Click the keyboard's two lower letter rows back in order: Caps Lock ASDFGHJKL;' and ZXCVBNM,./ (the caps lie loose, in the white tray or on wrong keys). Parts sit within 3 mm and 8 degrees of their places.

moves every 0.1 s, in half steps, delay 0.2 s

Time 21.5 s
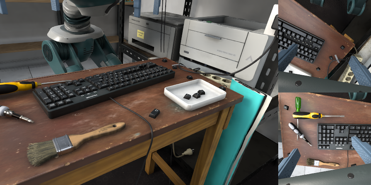C529 R440519369500600500559500581110e370479392 L508527438499600501558500581110e553490495

hold
E510498
E534492
E568484
E600477
E622472
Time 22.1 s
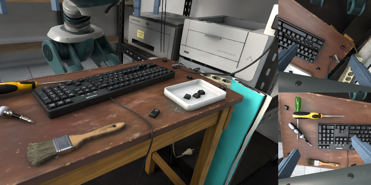C529 R440519369500600500559500581110e370479392 L508527438499600501558500581110e553490495

E628470
E618473
E591479
E555487
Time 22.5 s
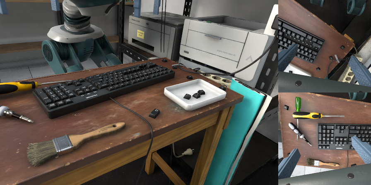C529 R440519369500600500559500581110e370479392 L508527438499600501558500581110e553490495

hold
hold
hold
hold
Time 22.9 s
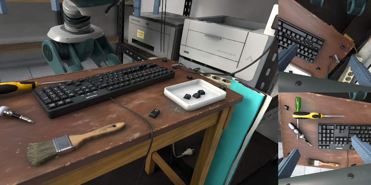C529 R440519369500600500559500581110e370479392 L508527438499600501558500581110e553490495

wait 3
B499496496
B497489489
B494482482
B492476477
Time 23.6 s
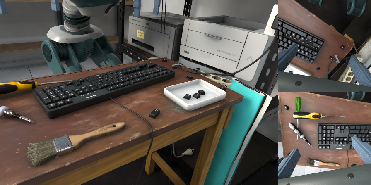C529 R437519368500600500560500580110e367479392 L506527436499600500559500581110e552490492

B491472473
B490469469
B489467466
B489466466
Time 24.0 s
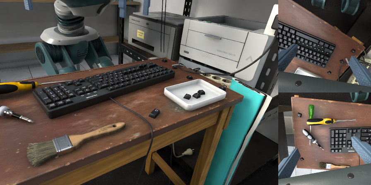C529 R416519362500600500566500575110e349479391 L490527424499600501565500576110e541490477

B490468468
B491471471
B492476476
B494481481
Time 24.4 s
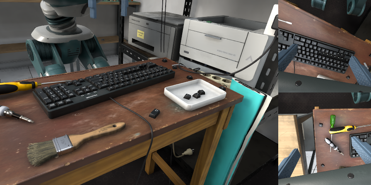C529 R394519357500600500573500569110e327479393 L473527413499600501572500570110e526490459

B496487487
hold
hold
hold
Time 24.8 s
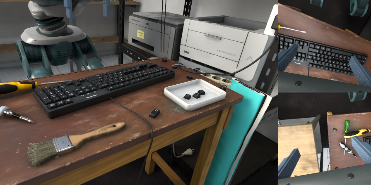C529 R380519355501600500576500565110e317479394 L462527407500600501575500566110e519490452

hold
hold
hold
hold
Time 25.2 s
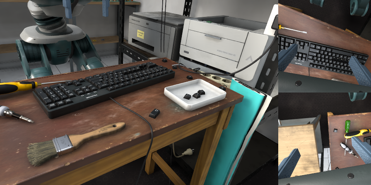C529 R381519356500600500576500565110e318479394 L462527407499600501575500566110e520490452

R500492500e500492500 L500492500e500492500
R500476500e500476500 L500476500e500476500
R500462500e500462500 L500462500e500462500
R500454500e500458500 L500454500e500456500
R500454500e502460499 L500454500e500456500
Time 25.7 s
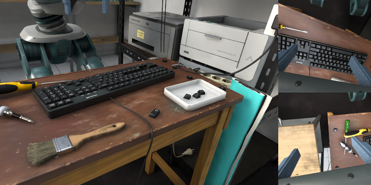C529 R381513356500600500576500565110e318475394 L462521407499600501575500566110e520485452

R500460500e500462500 L500460500e500460500
R500476500e498466501 L500474500e500470500
R500492500
hold
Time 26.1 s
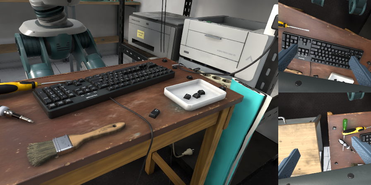C529 R381506356500600500576500565110e318467394 L462513407499600501575500566110e520477452

hold
hold
hold
R518508506501508502460 L508514504503482503460e509488511
R540516513501520502460 L518526506506462508460e520490520
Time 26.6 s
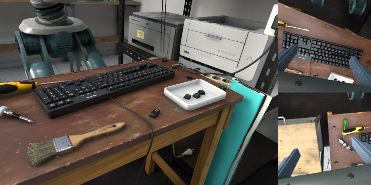C529 R380506356500600500576500565110e318466394 L462514407499600501575500566110e520477452

R557524517505538503460 L524532506508448512460
R562530521508554504460 L522534505509442513460
R565536521508564504460e566620423 L521538503507438515460
R565536518508566504460e564586443 L521538503506436516460
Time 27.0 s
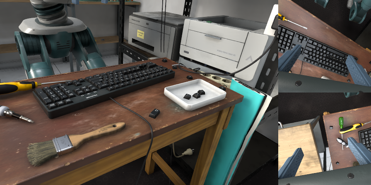C529 R389510359499600503588500548086e325480381 L466519409493600504553500585087e525478457

R569534520510568502460e554546459 L522538505503434519460
R567536520511568501460e539520472 L524538503500436518460
R567538520512568498460e534518479 L524540503499436517460e533548551
R565536518510566497460 L525540505499436517460e531550558
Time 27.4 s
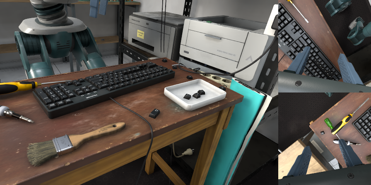C529 R404518363500599511600500501050e337493371 L471527409479598501507500600051e532486466

R565538518509568495463 L525538505496436517463
R564538517509568495500 L525540505493436516500
R564538517509568492500 L526542506492434515500
R564538514508566494500 L528540505490434513500
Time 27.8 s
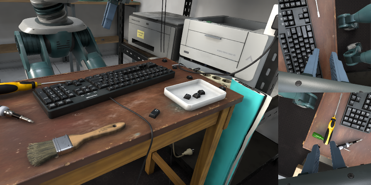C529 R420527367510598516585500447010e344498368 L477537410469594484454500589011e538495479

R563538515506568492500 L528538505488436513500
R563538515507568489500 L526538506486436512500
R563536515504566489500 L528538508485436510500
R561538513504566489500 L528540508484436509500
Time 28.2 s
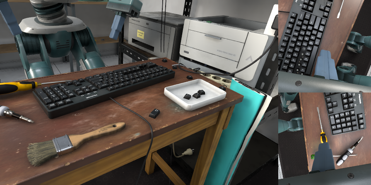C529 R432535370522597514554500416000e349504367 L482545411472589464422500562000e541503493

R561538513504568489500 L528538508487444506500
R561536513501568489500 L525536508490458503500
R561536513501568489500 L518522506493476501500
R559536513501568489500 L507508502
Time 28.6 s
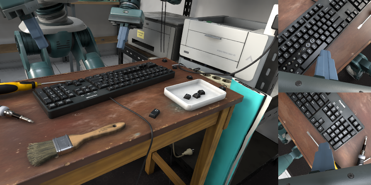C529 R447544373534594500501500400000e356512367 L488554413489583445402500520000e540511503

R559536513498566488500 L500500500500498500500
R557534515497562490500
R551530514496546493500 L500500500
R542524509496528495500
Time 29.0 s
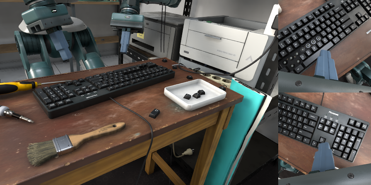C529 R460552376537591482455500411000e369524370 L489555414491582444401500516000e540512504

R524514506
R508506504500504500500
hold
hold
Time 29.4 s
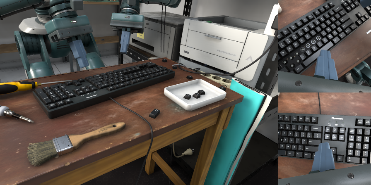C529 R466555378536590475444500417000e377528372 L489555414491582444401500516000e540512504

R505496506499478498500 L491496484500516500522
R510494512498454494500 L481492466500534500500
R513500515496440493500 L473502450500552500500
R513506518498432491500 L468516443501566502500
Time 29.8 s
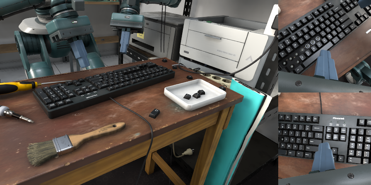C529 R466555379539590479453500412000e375527371 L488555411486582445403500524002e540510501

R513510518499428493500 L468524441501572502500
R511512517499428493500 L469526445500566500500
R511514517501428492500 L478528461500544500500
R510516518502428490500 L488528479500522500500
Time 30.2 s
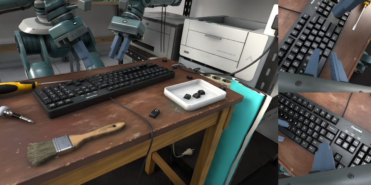C529 R469556382549587501501500400000e369523369 L481558399462582458425499566022e537509486

R510520518504428492500 L495518494
R509524516502432493500 L497506500
R506530513502454496500
R504534507502480499500
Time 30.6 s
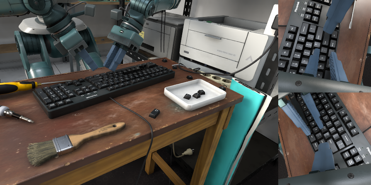C529 R472561386546583531556500417000e372522368 L478563395456582464436499577022e535511482

R503530503500494500500
R500526500
R500526500
R499528498
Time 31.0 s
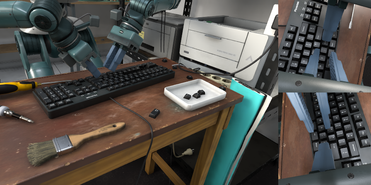C529 R472567387543583536564500423000e374524369 L479563395456582464435499576022e535511483

R497530500 L502502499
hold
hold
hold
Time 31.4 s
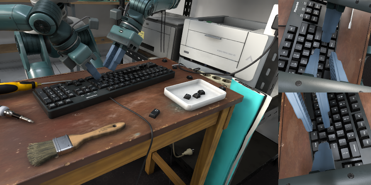C529 R472567387545582536564499423000e373524370 L478563395456582464435499576022e535511483

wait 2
L503502497
L505502496
hold
L500500497
hold
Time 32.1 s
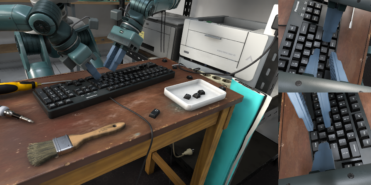C529 R472567387545582536564499423000e373525370 L479563395456582464435499576022e535511482

L502504499
L502516499
L502528499
L499528498
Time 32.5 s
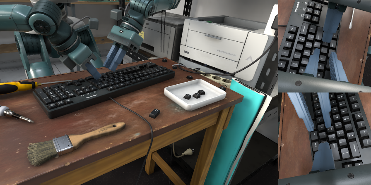C529 R472567387545582536564499423000e373525370 L479564395456582464435499576022e535512482

L500522500
L502512499
hold
L502506499502500499497
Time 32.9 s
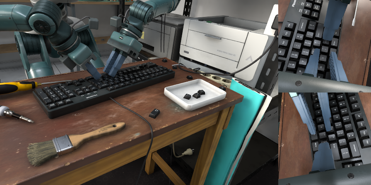C529 R472567387545582536564499423000e373525370 L478568395456582464435499576022e534514483

hold
hold
hold
hold
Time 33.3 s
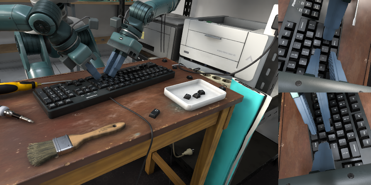C529 R472567387545582536564499423000e373525370 L478568395457583464435499576020e534514482

hold
L502502499
L502500499
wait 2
L502502499500500500496
hold
L502502499501500502496
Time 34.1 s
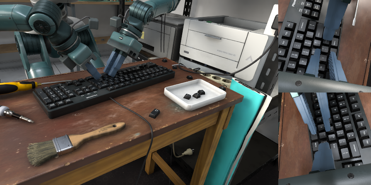C529 R472567387545582536564499423000e373525370 L478567395457583464435499576019e534513482

hold
L500502500500502500496
hold
hold
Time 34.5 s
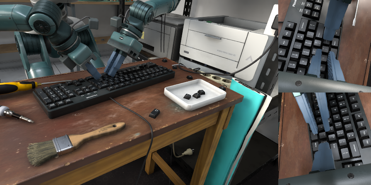C529 R472567387545582536564499423000e373525370 L479567395456582464435499576015e534513482

L500500500499500498490
L500498500496500495500e507492502
L500494500493500495500e508490504
L500492500493500495500
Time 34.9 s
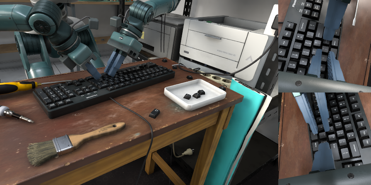C529 R472567387545582537564499423000e373525370 L479567395457583463436501577014e534513483

L500492500493500495500
L500490500495502497500
hold
L502500499500500500500
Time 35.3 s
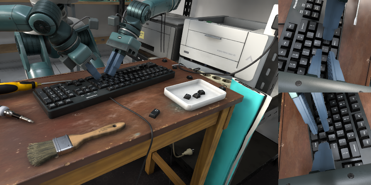C529 R472567387545582536564499423000e373525369 L478566395461582459436508576014e535512484

hold
hold
hold
R497516500 L500498497500500500506
R497506500 L503490497
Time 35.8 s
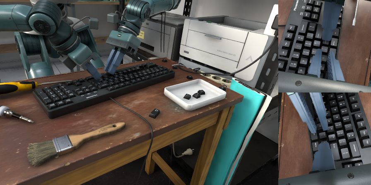C529 R472567387545582536564499423000e373525369 L478566395461582459436508576014e535512484

R498504501 L508478504
L519470516
L541476536504500502500
L562484552507500505500
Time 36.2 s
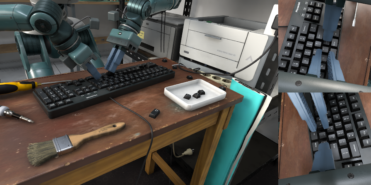C529 R472567387544582536564500423000e373525369 L481562397461582458436508576014e537510486

R499504498500500500500 L573492561505500506500
L576500564505500506500
L568506558505500503500
L553512544505500503500
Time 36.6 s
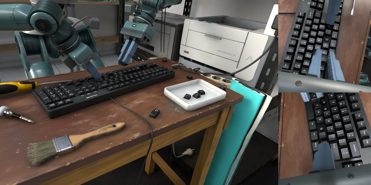C529 R472567387544582536564500423000e373525369 L495559409458582461436503576014e542506501

L536518530
L521520516
L508514506
hold
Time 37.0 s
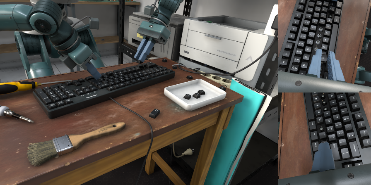C529 R472567387544582536564500423000e373525369 L504562416457582463436500576014e542506509

hold
L500502500
hold
hold
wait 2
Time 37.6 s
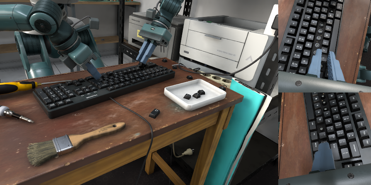C529 R472567387544582536564500423000e373525369 L504563416457582463435500576014e542506509

hold
L498508501500502500500
L498514501
L500516500500502500500
L500516500
L499514498
L499510498500500500510
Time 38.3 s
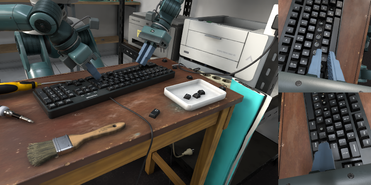C529 R472567387544582536564500423000e373525369 L504566417456582464437500577014e542508509

L500504500500500500505
L500502500
hold
hold
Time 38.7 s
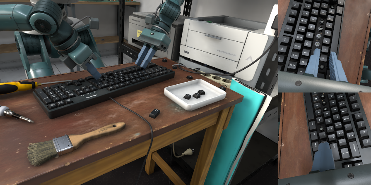C529 R472567387544582536564500423000e373525369 L504567417456582464437500577019e542508509

L500496500
L500492500
L500490500
L500490500
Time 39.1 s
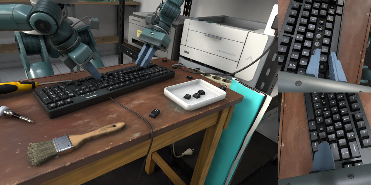C529 R472567387544582536564500423000e373525369 L504566417456582464437500577019e542508509

hold
hold
hold
L500502500500500500481
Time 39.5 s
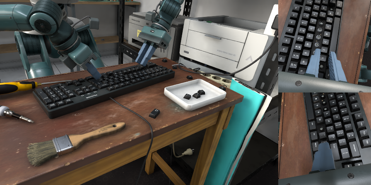C529 R472567387544582536564500423000e373525369 L504565417456582464437500577019e542507509

L499502498
L499504498
L500506500
L500510500
L500514500
